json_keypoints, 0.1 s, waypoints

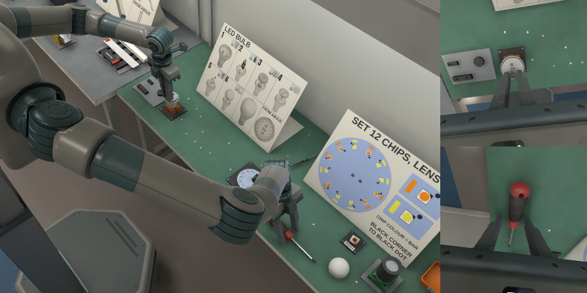R 510 -614 23, -2 -36 -93, 100 -2 -1, 52. L 557 54 97, 1 0 -100, -1 -100 0, 17. Base. Camera -62 -924 1277, 41 45 -79, 74 -67 0
{"right": {"points": [511.8, -571.5, 134.9, 473.9, -613.3, 23.0, 545.9, -615.0, 22.5]}, "left": {"points": [556.2, 54.5, 216.9, 556.9, 36.0, 96.9, 557.4, 72.9, 96.9]}, "base": [0.0, 0.0, 0.000]}

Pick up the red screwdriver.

{"right": {"points": [511.5, -571.2, 131.5, 474.0, -613.0, 19.5, 546.1, -614.6, 19.2]}, "left": {"points": [557.2, 54.9, 216.7, 556.5, 36.0, 96.8, 557.3, 72.9, 96.6]}, "base": [0.0, 0.6, 0.000]}
